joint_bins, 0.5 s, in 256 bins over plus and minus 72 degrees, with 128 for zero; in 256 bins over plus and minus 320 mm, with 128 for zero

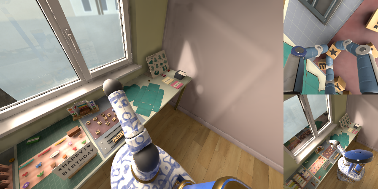R joints 13 55 -4 81 -7 67 -18, 478 -160 793, -43 -6 -90, 89 10 -44, 23, tips 0 -15 143, 21 8 145, -20 8 145. Torso joints 508. Base. Head -46 44. Camera -3 92 1537, 50 -52 -69, -72 -69 0

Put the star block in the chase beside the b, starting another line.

128 125 128 129 128 130 128 62 128 121 131 136 133 133 120 134 133 128 128 128 128 128 128
